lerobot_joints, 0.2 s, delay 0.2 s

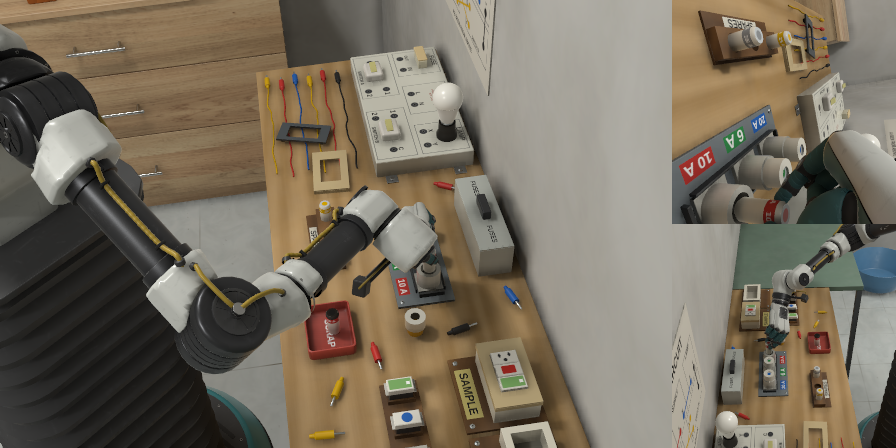R joints -11 58 99 84 -41 -86, 440 -446 87, 52 -22 -82, 38 93 0, 7, tips 16 31 124, 15 61 125, 6 45 62, -10 43 56, -22 41 51. Torso joints 423. Base. Camera -320 -1013 1093, 50 51 -70, 66 -74 -7
{"j1.pos": -11.1, "j2.pos": 58.0, "j3.pos": 99.0, "j4.pos": 83.7, "j5.pos": -40.5, "j6.pos": -86.0, "grip.pos": 8, "thumb_x.pos": 16.0, "thumb_y.pos": 30.6, "thumb_z.pos": 124.1, "index_x.pos": 15.4, "index_y.pos": 61.3, "index_z.pos": 125.4, "middle_x.pos": 6.5, "middle_y.pos": 44.7, "middle_z.pos": 62.3, "ring_x.pos": -9.9, "ring_y.pos": 43.1, "ring_z.pos": 55.7, "little_x.pos": -21.7, "little_y.pos": 41.4, "little_z.pos": 50.9, "t1.pos": 422.5, "forward.pos": 0.0, "left.pos": 0.0, "turn_left.pos": 0.0}

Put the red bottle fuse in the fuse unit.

{"j1.pos": -9.2, "j2.pos": 53.7, "j3.pos": 95.8, "j4.pos": 82.2, "j5.pos": -42.4, "j6.pos": -89.7, "grip.pos": 0, "thumb_x.pos": 18.0, "thumb_y.pos": 48.2, "thumb_z.pos": 118.2, "index_x.pos": 18.4, "index_y.pos": 44.7, "index_z.pos": 119.4, "middle_x.pos": 6.5, "middle_y.pos": 44.7, "middle_z.pos": 62.2, "ring_x.pos": -10.1, "ring_y.pos": 43.4, "ring_z.pos": 55.4, "little_x.pos": -21.0, "little_y.pos": 40.5, "little_z.pos": 51.6, "t1.pos": 422.5, "forward.pos": -0.1, "left.pos": 0.1, "turn_left.pos": 0.0}
